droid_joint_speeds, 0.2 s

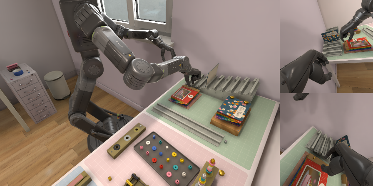R joints 34 53 -53 90 44 -37 9, 522 -303 73, 15 -9 -98, 89 44 9, 12, tips 15 27 124, 16 64 126, 6 44 74, -10 40 66, -22 39 60. L joints 41 21 -58 86 52 -44 16, 492 -41 116, -6 -37 -93, -80 58 -18, 31, tips 15 -24 124, 21 -70 125, 4 -69 125, -12 -70 122, -28 -72 109. Torso joints 394. Base. Camera 1 -998 644, 21 77 -60, 95 -31 -7

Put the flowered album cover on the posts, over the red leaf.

[-0.34, 0.17, 0.35, 0.20, -0.11, 0.22, 0.65, 0.89, 0.000, 0.007, 0.000, 0.000, -0.005, -0.005, 0.000, 0.000, 0.000, 0.000, 0.000, 0.000, 0.000, 0.000, 0.000, 0.00, 0.00, 0.00, 0.00, 0.00, 0.00, 0.00, 0.68, 0.000, 0.000, 0.000, 0.000, 0.000, 0.000, 0.000, 0.000, 0.000, 0.000, 0.000, 0.000, 0.000, 0.000, 0.000, 0.000, 0.000, 0.000, 0.00]
